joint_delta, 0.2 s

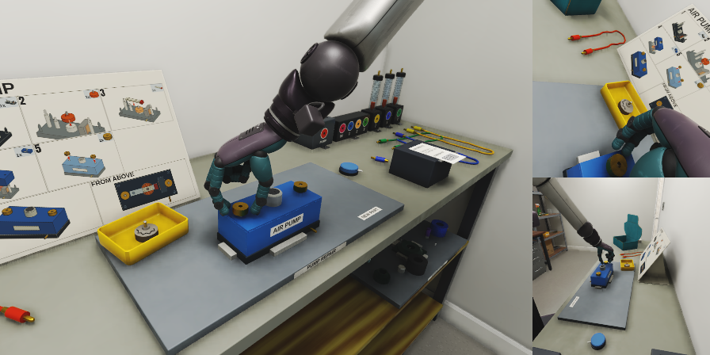R joints 5 73 38 99 28 -11 -89, 482 288 99, 0 0 -100, 49 87 0, 32, tips 15 23 124, 24 70 126, 7 70 125, -10 40 66, -21 39 59. Torso joints 886. Camera 72 455 369, 80 -41 -45, -43 -90 5

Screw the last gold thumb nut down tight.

R465503442361367853354500t500500500i500500500m500500500r500500500l500500500 T501
